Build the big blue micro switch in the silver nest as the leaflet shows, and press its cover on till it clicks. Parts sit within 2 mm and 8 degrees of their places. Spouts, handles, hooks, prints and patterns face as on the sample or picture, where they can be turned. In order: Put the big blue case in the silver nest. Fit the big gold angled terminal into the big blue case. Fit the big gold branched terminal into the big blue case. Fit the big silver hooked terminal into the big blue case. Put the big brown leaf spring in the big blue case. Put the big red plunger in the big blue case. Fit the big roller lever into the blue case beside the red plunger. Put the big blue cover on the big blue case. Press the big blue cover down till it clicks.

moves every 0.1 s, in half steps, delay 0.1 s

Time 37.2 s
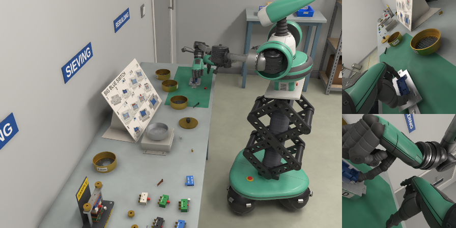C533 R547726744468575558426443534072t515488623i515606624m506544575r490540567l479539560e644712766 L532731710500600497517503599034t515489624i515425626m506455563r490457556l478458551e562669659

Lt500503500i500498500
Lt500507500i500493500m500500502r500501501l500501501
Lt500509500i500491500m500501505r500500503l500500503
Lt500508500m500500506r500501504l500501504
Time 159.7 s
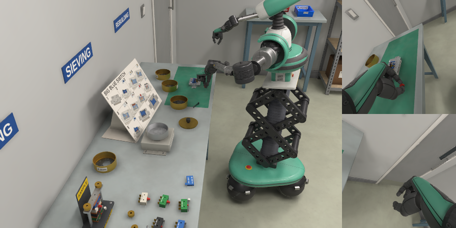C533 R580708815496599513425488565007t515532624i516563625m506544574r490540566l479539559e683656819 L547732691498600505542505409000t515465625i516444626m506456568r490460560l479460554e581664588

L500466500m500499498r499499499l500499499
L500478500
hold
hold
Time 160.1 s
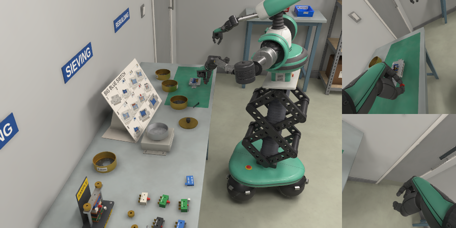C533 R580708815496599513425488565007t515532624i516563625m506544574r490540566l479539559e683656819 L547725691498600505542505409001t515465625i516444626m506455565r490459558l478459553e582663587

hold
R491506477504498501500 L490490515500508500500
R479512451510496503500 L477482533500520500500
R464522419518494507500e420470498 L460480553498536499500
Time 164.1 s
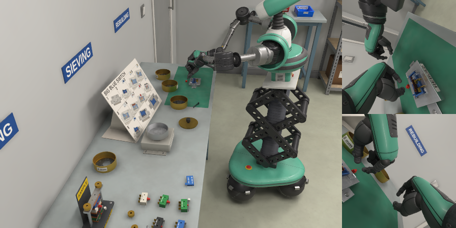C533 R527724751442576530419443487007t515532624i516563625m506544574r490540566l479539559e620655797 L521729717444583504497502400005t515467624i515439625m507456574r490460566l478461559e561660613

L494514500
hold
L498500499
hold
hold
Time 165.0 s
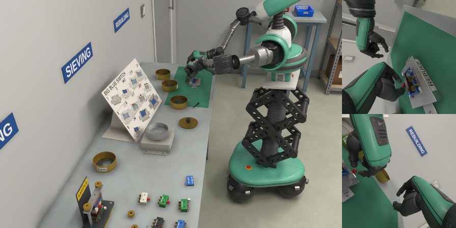C533 R527724751442576529419443487007t515532624i516563625m506544574r490540566l479539559e621656798 L518734717441581504498503400005t515467624i515439625m507456574r490460566l479461559e561664614

L500508500
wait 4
L500500500
hold
hold
hold
L502500501
L502502501t500497500i500502500
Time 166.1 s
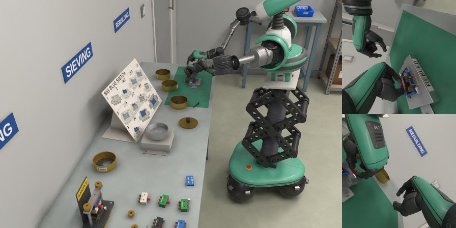C533 R527724751442576529419443487007t515532624i516563625m506544574r490540566l479539559e621656798 L518735717441581504498503400005t515467624i515439625m507456574r490460566l479461559e560665615

Lt500495500i500504500
Li500504500
Lt500495500i500505500
Lt501497499i501504499m500500499
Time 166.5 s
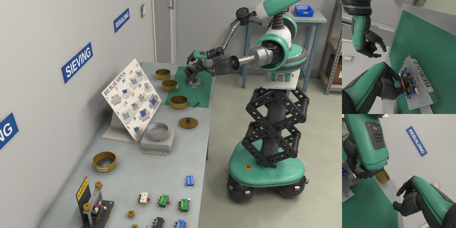C533 R527724751442576529419443487007t515532624i516563625m506544574r490540566l479539559e621656798 L518736717441581504498503400000t514464625i516441626m507456574r490460566l479461559e560665615

Lt501493497i501507497m500500497r500500497l500500498
Ll501500497
L500496500t501491497i501508497m500500497r500500497
L500494497t502493499i501506499m500500497r500500497l501499498e500490500
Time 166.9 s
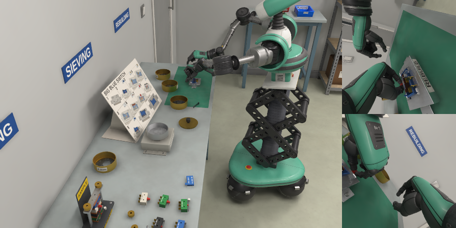C533 R527724751442576529419443487007t515532624i516563625m506544574r490540566l479539559e621656798 L518735717441581504498503400000t514462623i516444625m507456572r490460563l479461557e560665615

L498490499t502493499i501507499m500500497r500500497l500500498
L500484500t502493498i501508498m500500497l500500498
L502480501t502492498m500500497r500500497l500500498
L500480500
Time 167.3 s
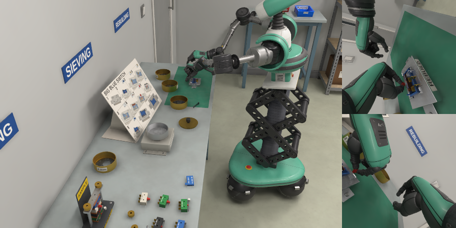C533 R527724751442576529419443487007t515532624i516563625m506544574r490540566l479539559e621656798 L518733717441581504498503400000t515461624i516445625m507456568r490460560l479460555e560663615

L500486500i501508497m500500497r500499497l500499498
hold
Lm500500497l500499498
hold
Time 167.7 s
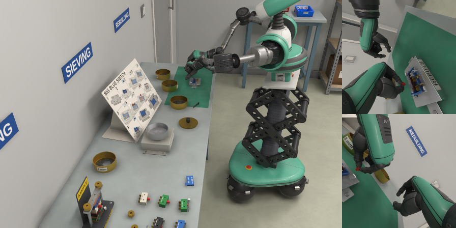C533 R527724751442576529419443487007t515532624i516563625m506544574r490540566l479539559e621656798 L518731717441581504498503400000t515461624i516445625m507456565r490459557l478459552e561662614

Lt501491497m500499498r500499499l500499499
L500498500500496497500
L499498502501490493500
L496498505500486484500t502491497r499498499
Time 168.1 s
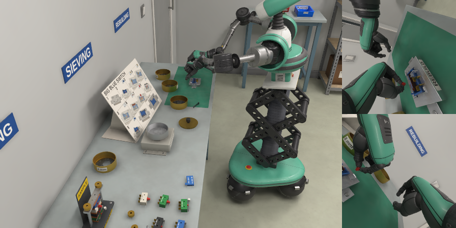C533 R527724751442576529419443487007t515532624i516563625m506544574r490540566l479539559e621656798 L518731717442581503500503400000t515461624i516445625m507455563r490458556l478458551e560662614

L493498505501484477500
L489496507503482471500
L488500505505480467500
L486500507506480466500
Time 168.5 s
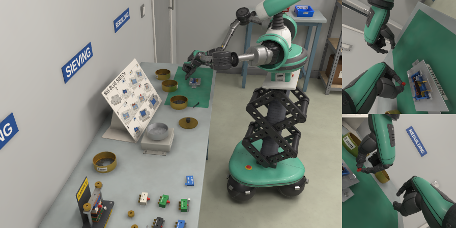C533 R527724751442576529419443487007t515532624i516563625m506544574r490540566l479539559e621656798 L517731718457590498512504401000t515461624i516445625m507455563r490457556l478458551e559660617

L485500508507480467500
L484500510509478468500
L482502511509478468500
L481502510512480468500
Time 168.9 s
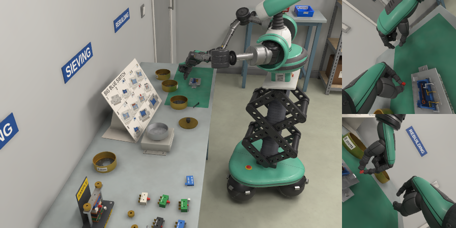C533 R527724751442576529419443487007t515532624i516563625m506544574r490540566l479539559e621656798 L515731720481598498528504404000t515461624i516445625m507455563r490457556l478458551e558659621

L482502508512480468500
L481504507513478469500
L482504508515478471500
L485504508518480470500
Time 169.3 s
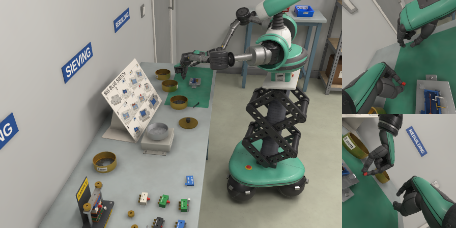C533 R527724751442576529419443487007t515532624i516563625m506544574r490540566l479539559e621656798 L512732722503600506543504410000t515461624i516445625m507455563r490457556l478458551e557663624

L489504507518480470500
L492506503518480470500e501518498
L495506503519478472500
L496506502521478473500
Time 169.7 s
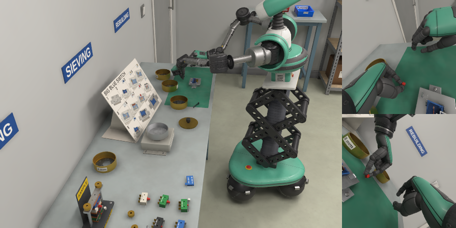C533 R527724751442576529419443487007t515532624i516563625m506544574r490540566l479539559e621656798 L511733724523595521556505418000t515461624i516445625m507455563r490457556l478458551e556667625

L497504500521480473500
L497502497521482476500
L498502496520484480500
R500500500 L498504496516486485500
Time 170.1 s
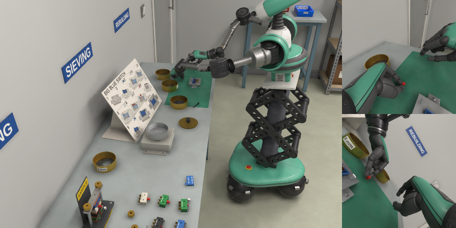C533 R527724751442576529419443487007t515532624i516563625m506544574r490540566l479539559e621656798 L511733725536585538568504427000t515461624i516445625m507455563r490457556l478458551e557673623

L500502497512490489500
L500500500505494494500
hold
hold
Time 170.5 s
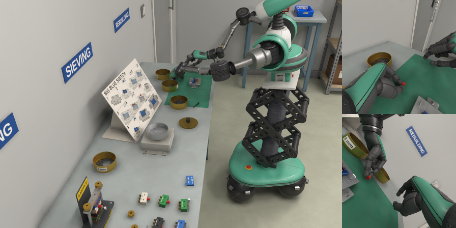C533 R527724751442576529419443487007t515532624i516563625m506544574r490540566l479539559e621656798 L511734725539580546573504432000t515461624i516445625m507455563r490457556l478458551e559676621

hold
L500504500
L500510500
L501512498
L503508500
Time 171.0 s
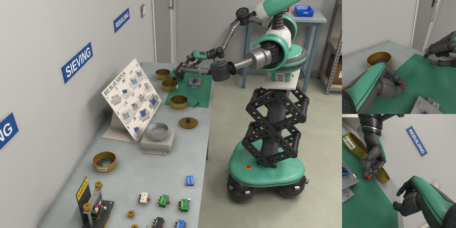C533 R527724751442576529419443487007t515532624i516563625m506544574r490540566l479539559e621656798 L511735725539580546573504432000t515461624i516445625m507455563r490457556l478458551e559676621

hold
hold
Lt501496499i501504499
Lt500501500i500499500m500500501
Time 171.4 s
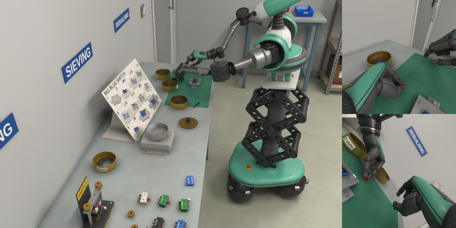C533 R527724751442576529419443487007t515532624i516563625m506544574r490540566l479539559e621656798 L511735725538580546573504432000t516460624i516445625m507455563r490457556l478458551e559677621

Lt499509501i499492501m500500502r500501502l500500503
Lt499515501i499489500m500502507r500502506l501502505
Lt499516501i499491500m500502508r500502504l500501503
Lt498514500m499500505r500501506l501502505
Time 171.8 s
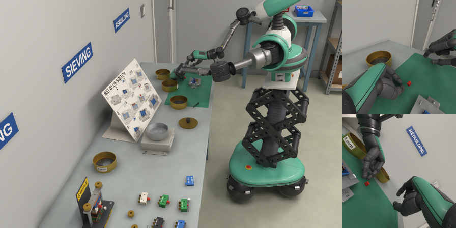C533 R527724751442576529419443487007t515532624i516563625m506544574r490540566l479539559e621656798 L511736725539580546573504432001t517464624i516440625m507455566r490458558l478459554e559677621

L500502500t497511500m499499503r500501505
Lm500500502r500501505
Lm500501503r500500502l500500502
Lt497504501m500500502r500500501
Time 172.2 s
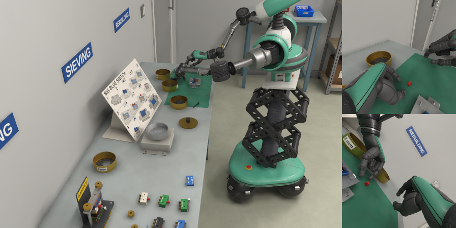C533 R527724751442576529419443487007t515532624i516563625m506544574r490540566l479539559e621656798 L511735725539580546573504432015t516475623i515435625m506456572r490460565l479461559e559677622

Lt497503501m500500502
Lt496502501m500500501l501500500
Lt496501501
L500500497t496500501
L498492496t496500501
L498486496497500503500t496500500
L502482501495502506500t498498500
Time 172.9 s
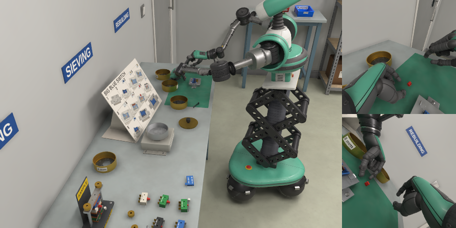C533 R527724751442576529419443487007t515532624i516563625m506544574r490540566l479539559e621656798 L511735725539580546573504432014t514475625i515435625m506457574r490460566l479461559e559677621

L503480505490502512500t502497499
L508482509480504520500e491448511
L508486509476504525500e491438513
L508488509475504526500
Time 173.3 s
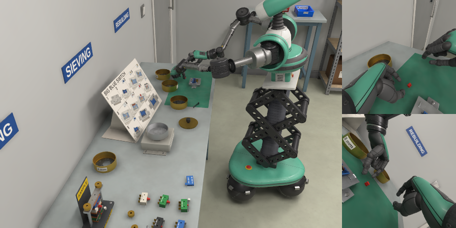C533 R527724751442576529419443487007t515532624i516563625m506544574r490540566l479539559e621656798 L511732725532586539572505430012t514472624i515435625m506457574r490460566l479461559e558670622

L511492509475504526500t501500500
L508492509475504526500
L511494509475504526500
L509496508475504529500
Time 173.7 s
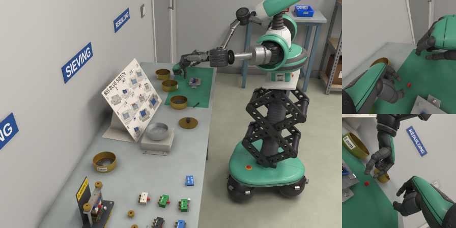C533 R527724751442576529419443487007t515532624i516563625m506544574r490540566l479539559e621656798 L512730726516596522569505428011t515472624i515435625m506457574r490460566l479461559e556659626

L508496507478504526500e498468527
L505498507483504520500e499476523
L503496505490502512500
hold
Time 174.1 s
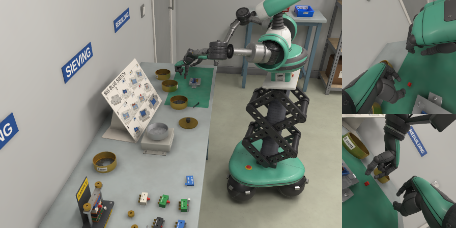C533 R527724751442576529419443487007t515532624i516563625m506544574r490540566l479539559e621656798 L512730727498600506566506425011t515472624i515435625m506457574r490460566l479461559e556652631

L500500500499500502500
L500500500
R500498500
L503498500503498497500i500501500
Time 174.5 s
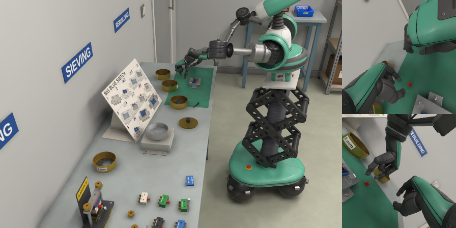C533 R527724751442576529419443487007t515532624i516563625m506544574r490540566l479539559e621656798 L512730727496600504566506425011t515472624i515435625m506457574r490460566l479461559e556652632

L501498498508494494500t500495499i500505499m500500499r500500499l500500499
L501500498513488490500t500499500i500502500m499500500r500500501l500500501
L503502497520482486500t500498500i500502500m499500500r501500500l500500501
L503502497524478484500t501495499i501505499m500500498r500500498l500500499
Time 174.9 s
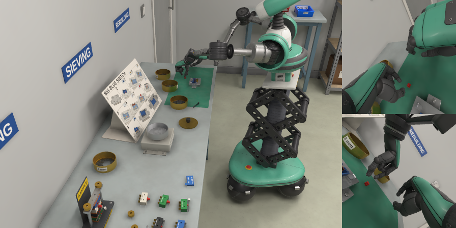C533 R527724751442576529419443487007t515532624i516563625m506544574r490540566l479539559e621656798 L513730727500599511571508430008t515470624i516437625m506457574r490460566l479461560e556653631

L503500497527478484500t500501500i500501500m501500500r499500500l500500499
L503502497526478482500t500501501i500498501r500500501
L503502497526478482500i499496501l500500501e505522475
L504504498526478482500
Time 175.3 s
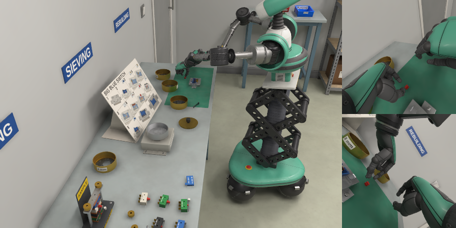C533 R527724751442576529419443487007t515532624i516563625m506544574r490540566l479539559e621656798 L514730727509595530582510444008t515470624i516438626m507457574r490460566l478461559e557658625

L506504500527478481500
L504502498527478481500
L505502497526478482500
L505504497526478482500
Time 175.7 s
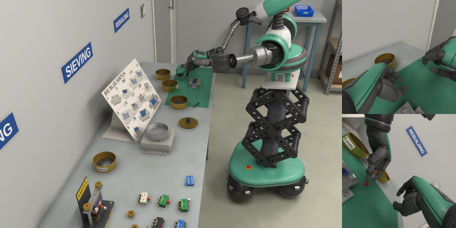C533 R527724751442576529419443487007t515532624i516563625m506544574r490540566l479539559e621656798 L515731728515586549591508460008t515470625i515437626m507457574r490460566l478461560e558664620

L504504498526478482500
L504504498523480485500e513532479
L504502498518484489500
L503500500512490492500
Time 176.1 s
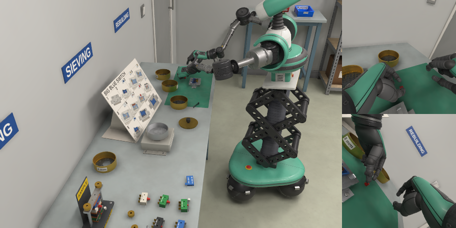C533 R527724751442576529419443487007t515532624i516563625m506544574r490540566l479539559e621656798 L515731728515574565597503475008t515470625i515437626m507457574r490460566l478461560e561672615

hold
hold
hold
L500506500
L500514503
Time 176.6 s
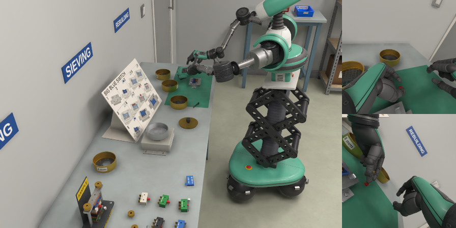C533 R527724751442576529419443487007t515532624i516563625m506544574r490540566l479539559e621656798 L516731728515571569597501478008t515470625i515437626m507457574r490460566l478461560e561674614

L500516503
L500514500
L500508500
L500506500
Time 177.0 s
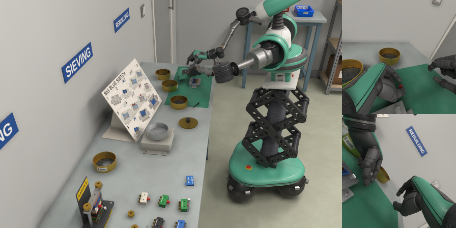C533 R527724751442576529419443487007t515532624i516563625m506544574r490540566l479539559e621656798 L515734729515571569597501478008t515470625i515437626m507457574r490460566l478461560e561676615

hold
L501500498
hold
hold
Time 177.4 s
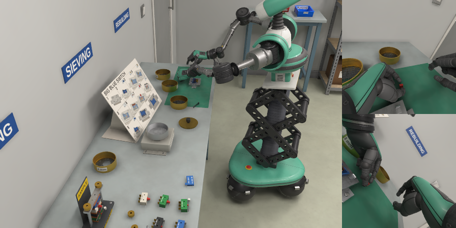C533 R527724751442576529419443487007t515532624i516563625m506544574r490540566l479539559e621656798 L516735729515571569597501478008t515470625i515437626m507457574r490460566l478461560e561676615

L500500500
Lt500496500i500503500
L500502500t500493500i501506500
L500500500
Lt500494500i501506500
L500498500t500495500i501506500
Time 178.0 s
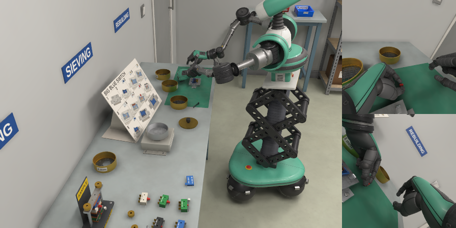C533 R527724751442576529419443487007t515532624i516563625m506544574r490540566l479539559e621656798 L515735728515571569597501478000t515464625i516441626m507457574r490460566l478461560e561676615

Lt499495500i500506500
Lt500497499i500504499
Lt500492497i501507497m500500498r500500498l501500498
Lt501490496i502509496m500500497r500500497
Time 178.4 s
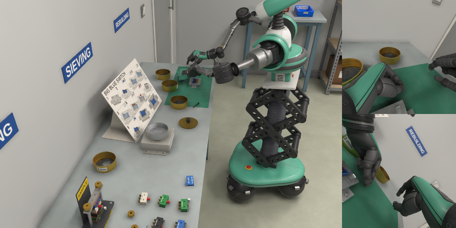C533 R527724751442576529419443487007t515532624i516563625m506544574r490540566l479539559e621656798 L515735729515571569597501478000t515462625i516444627m507457574r490460566l478461560e561676615

L500498500i501506497m500500497l501500497
L500494500t501490496i501504497m500500497r500500497
L500490500t501487497i501506498m500500497r500500497l501500497
L500486500m500500497
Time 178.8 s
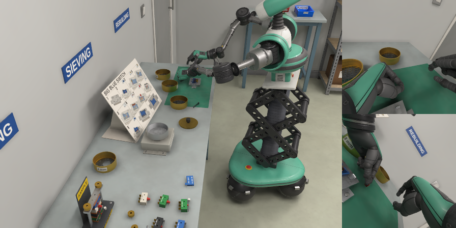C533 R527724751442576529419443487007t515532624i516563625m506544574r490540566l479539559e621656798 L515734729515571569597501478000t515460624i517449625m507457570r491460563l479461557e561676615

L500480500t500493499i500506498m500500497r500500497l500500498
L500478500t501493498i501508497r499499498l500499499
Lm500499498
Lt501491497i501510497r499499499l500499499
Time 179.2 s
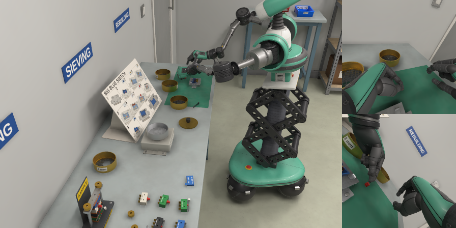C533 R527724751442576529419443487007t515532624i516563625m506544574r490540566l479539559e621656798 L515731729515571569597501478000t515458625i516448626m507456567r490460560l479460554e561674614

L500498500t501490497i501510497m500499498r500499498l500499498
Li502511496
Lt501492497i501509497r500499498
Lt501496499i501504499m500501502r500499501l500500501
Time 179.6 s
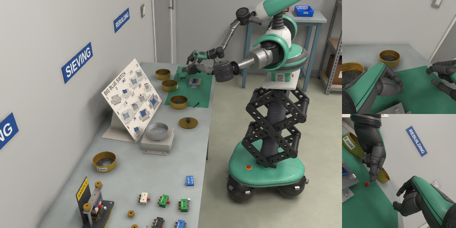C533 R527724751442576529419443487007t515532624i516563625m506544574r490540566l479539559e621656798 L515730729515571569597501478000t514458625i517448626m507455565r490459558l479459552e561674614

Lt501496498m500501503r500500503l500501502
Lm500501504l500501503
Li501504499r500501503
Lt501495498i501505498
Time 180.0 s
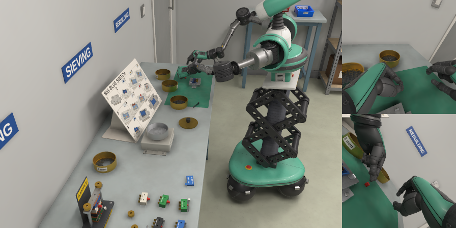C533 R527724751442576529419443487007t515532624i516563625m506544574r490540566l479539559e621656798 L515730729515571569597501478000t514459624i517448626m507457568r490459560l478460555e561674614

Lr500500501
Li501504498
Lt501500499i500499500m500500502r500500501l501500501
Lt500508500i499492501m499500504r500500502l501501503
